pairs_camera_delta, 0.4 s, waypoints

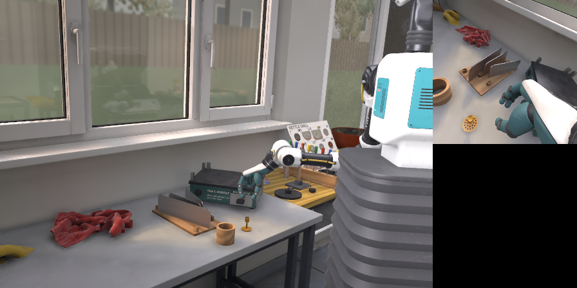R 125 203 1496, -17 98 -5, -89 -13 43, 27, tips 15 25 124, 24 67 125, 6 68 125, -10 40 66, -21 39 60. Base. Camera 1394, 4 -97 -22

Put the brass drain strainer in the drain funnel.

position x=-5 y=+46 z=-60 rotation rx=+8.1 ry=-22.9 rz=-6.7 grip=+1 thumb thumb_x=+0 thumb_y=+0 thumb_z=+0 index index_x=+0 index_y=+1 index_z=+0 middle middle_x=+0 middle_y=+0 middle_z=+0 ring ring_x=+0 ring_y=+0 ring_z=+0 little little_x=+1 little_y=+0 little_z=+0 | base forward=+0 left=+0 turn_left=+0.0
